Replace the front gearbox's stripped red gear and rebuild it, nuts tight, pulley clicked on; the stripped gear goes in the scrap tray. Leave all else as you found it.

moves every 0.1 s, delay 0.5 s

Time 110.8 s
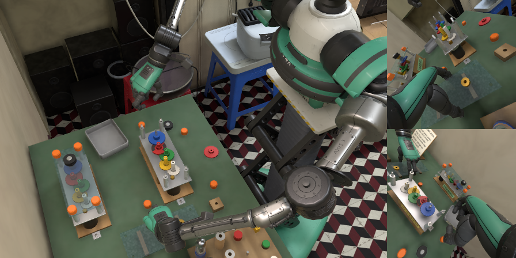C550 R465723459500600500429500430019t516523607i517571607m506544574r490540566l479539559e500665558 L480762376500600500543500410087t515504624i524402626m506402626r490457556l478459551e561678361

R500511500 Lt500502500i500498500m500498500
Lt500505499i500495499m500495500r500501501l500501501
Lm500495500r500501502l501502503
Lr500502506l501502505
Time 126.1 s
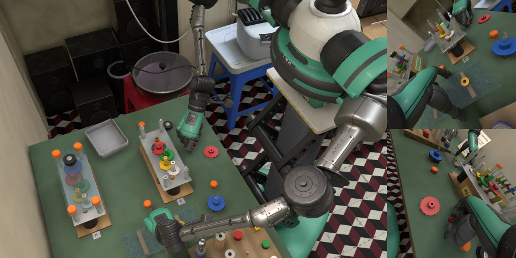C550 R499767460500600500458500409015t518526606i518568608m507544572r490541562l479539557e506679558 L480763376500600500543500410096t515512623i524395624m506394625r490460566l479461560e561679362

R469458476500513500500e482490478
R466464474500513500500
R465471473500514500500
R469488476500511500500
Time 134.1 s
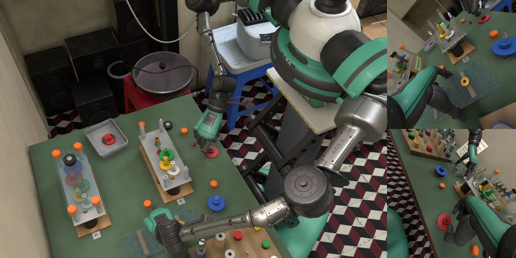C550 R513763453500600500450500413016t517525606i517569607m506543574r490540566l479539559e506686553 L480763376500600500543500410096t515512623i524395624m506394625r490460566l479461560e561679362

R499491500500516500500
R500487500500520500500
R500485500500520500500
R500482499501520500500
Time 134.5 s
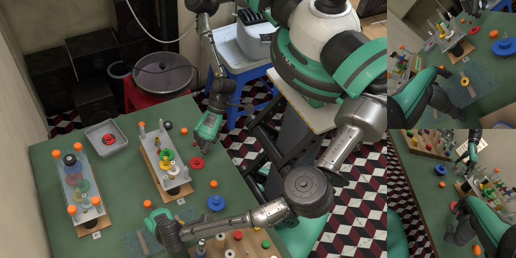C550 R513763453500600500450500414016t517525606i517569607m506543574r490540566l479539559e506686553 L480763376500600500543500410096t515512623i524395624m506394625r490460566l479461560e561679362

R499478498501520500500
R498475498500520500500
R497475498500519500500e497508483
R496478496500519500500e496509479
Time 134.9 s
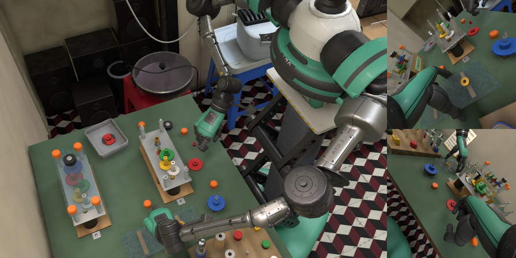C550 R513759453500600500429500429016t517525606i517569607m506543574r490540566l479539559e507690552 L480763376500600500543500410096t515512623i524395624m506394625r490460566l479461560e561679362

R494481494501520500500e497511475
R493488492501520500500e500514474
R492494491500520500500e501514473
R491502490500520500500
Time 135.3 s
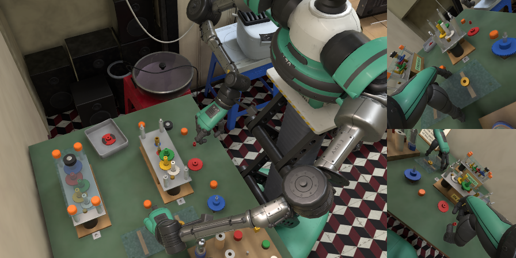C550 R512749452500600500412500452016t517525606i517569607m506543574r490540566l479539559e507694546 L480763376500600500543500410096t515512623i524395624m506394625r490460566l479461560e561679362

R489506489500520500500
R488512488500520500500
R488517487500519500500
R490521489500519500500
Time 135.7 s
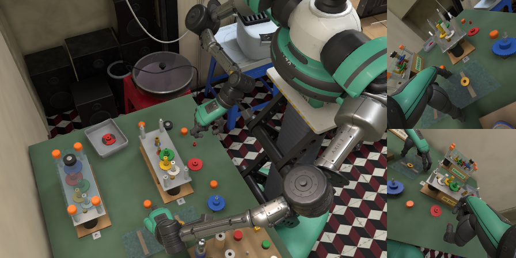C550 R509743449500600500402500479016t517525606i517569607m506543574r490540566l479539559e506699536 L480763376500600500543500410096t515512623i524395624m506394625r490460566l479461560e561679362

R492523491500519501500
R494524494500513501500
R496522496500506500500
R498519498e502501497
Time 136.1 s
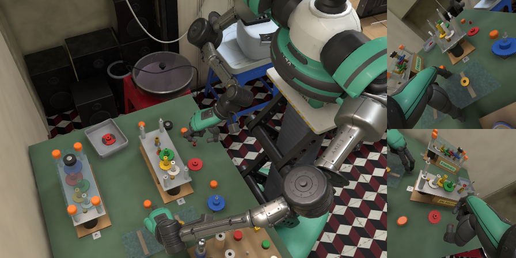C550 R505748444501600500400501507016t517525606i517569607m506543574r490540566l479539559e509705526 L480763376500600500543500410096t515512623i524395624m506394625r490460566l479461560e561679362

R499515499
R500511500
R500508500
hold
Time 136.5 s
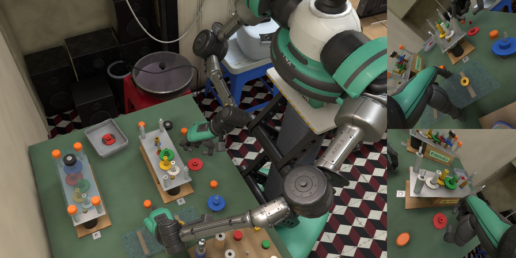C550 R502758441500600500404500526016t517525606i517569607m506543574r490540566l479539559e513709519 L480763376500600500543500410096t515512623i524395624m506394625r490460566l479461560e561679362

hold
hold
R499506499
R497513497
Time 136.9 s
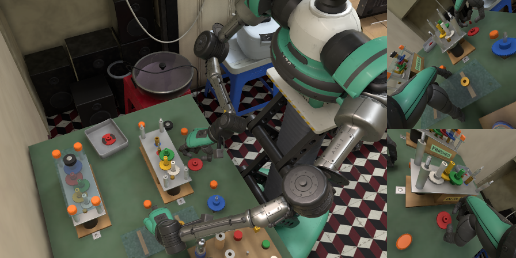C550 R502763441500600500404500526016t517525606i517569607m506543574r490540566l479539559e514710519 L480763376500600500543500410096t515512623i524395624m506394625r490460566l479461560e561679362

R498515497
R499512499t500503500i500497500
R500507500t501508500i501492500
R500503501500499500500t500504500i500499500
Rt500502499i500498499m500500498r500500498l500500499
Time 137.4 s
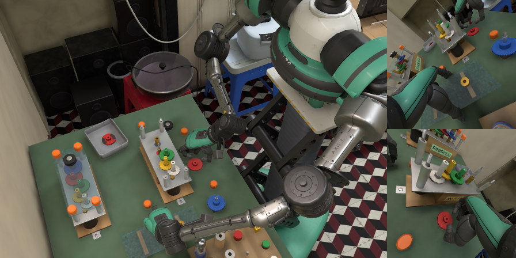C550 R501765441500600500404500526016t517525606i517569607m506543574r490540566l479539559e514710519 L480763376500600500543500410096t515512623i524395624m506394625r490460566l479461560e561679362

R500500500500498500500t501503498i501496498m500500497r500500497l500500497
Rt501504498m500500497r500500497
Rt501504499i501495499m500500497r500500497l501500497
Rt500504499i500496499m500500497r500500497
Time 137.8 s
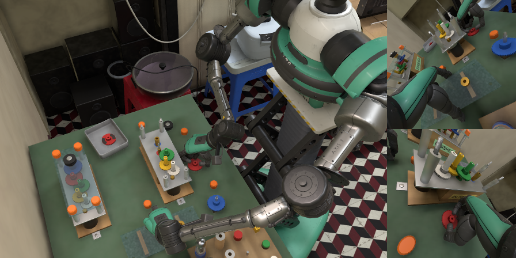C550 R501769440500600500403500526009t517530606i518564608m506543574r490540566l479539559e515711518 L480763376500600500543500410096t515512623i524395624m506394625r490460566l479461560e561679362

Rm500500497r500500497l500500498
R500498501t500504499i501496499m500500497r500500497l500500498
R500491501t500504499i501495499m500500497r500500497l500500498
R500483500t500505499m500500497r500501497l500501498
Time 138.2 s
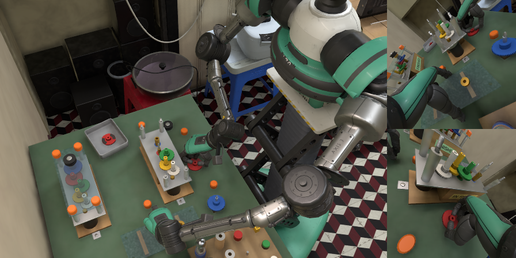C550 R501769440500600500403500524004t518533605i518561606m506543571r490540563l479540557e515711519 L480763376500600500543500410096t515512623i524395624m506394625r490460566l479461560e561679362

R500473500i501494497m500500497l500501498e492494499
R500465500
R499459500t500505498m500501498r500501499l500501499
R498457500e487490496
